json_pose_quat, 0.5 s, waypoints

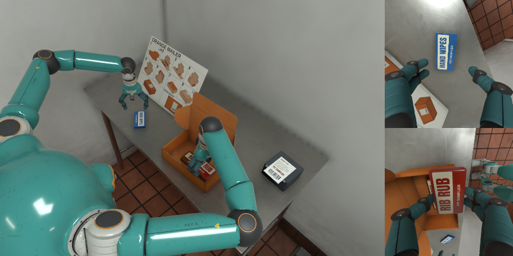R 450 -207 143, 1 10 -99, -99 11 0, 52, tips 0 -35 145, 12 35 146, -12 34 147. L 538 275 91, 0 0 -100, -74 67 0, 78, tips 0 48 145, 12 -47 147, -12 -47 147. Base. Camera -9 -522 972, 52 42 -74, 64 -77 2
{"right": {"position": [0.450, -0.207, 0.143], "rotation": [0.039, -0.666, 0.744, 0.034], "gripper": 0.052, "thumb": [0.000, -0.035, 0.145], "index": [0.012, 0.035, 0.146], "middle": [-0.012, 0.034, 0.147]}, "left": {"position": [0.538, 0.275, 0.091], "rotation": [0.001, 0.404, -0.915, 0.000], "gripper": 0.078, "thumb": [0.000, 0.048, 0.145], "index": [0.012, -0.047, 0.147], "middle": [-0.012, -0.047, 0.147]}, "base": [0.000, 0.000, 0.000]}

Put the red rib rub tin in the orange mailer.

{"right": {"position": [0.507, -0.126, 0.123], "rotation": [0.038, -0.686, 0.726, 0.036], "gripper": 0.037, "thumb": [0.000, -0.009, 0.137], "index": [0.012, 0.015, 0.141], "middle": [-0.012, 0.012, 0.141]}, "left": {"position": [0.537, 0.275, 0.091], "rotation": [0.001, 0.404, -0.915, 0.001]}}
